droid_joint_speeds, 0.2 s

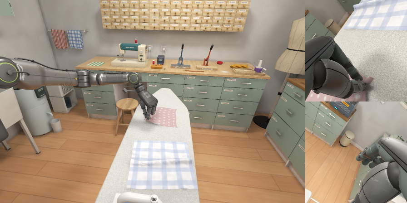R joints 121 7 36 13 -115 27, 708 45 1568, 0 0 -100, 100 0 0, 114, tips 18 -13 147, 25 124 148, 5 125 149, -15 125 145, -33 123 122. L joints 6 67 87 89 -63 -39, 553 618 920, 2 0 -100, -84 55 -1, 0, tips 18 -45 149, 20 -61 149, 7 -52 77, -11 -49 70, -25 -47 63. Torso joints 772. Camera 686 -169 1469, -11 87 -48, 99 14 1

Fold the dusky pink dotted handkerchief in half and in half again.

[0.00, 0.00, 0.01, 0.00, -0.01, 0.00, 0.00, 0.000, 0.000, 0.000, 0.000, 0.000, 0.000, 0.000, 0.000, 0.000, 0.000, 0.000, 0.000, 0.000, 0.000, 0.000, 0.00, 0.00, 0.00, 0.00, 0.00, 0.00, 1.00, 0.000, 0.000, 0.000, 0.000, 0.000, 0.000, 0.000, -0.005, -0.004, 0.000, -0.001, -0.005, -0.002, -0.005, -0.004, 0.000]
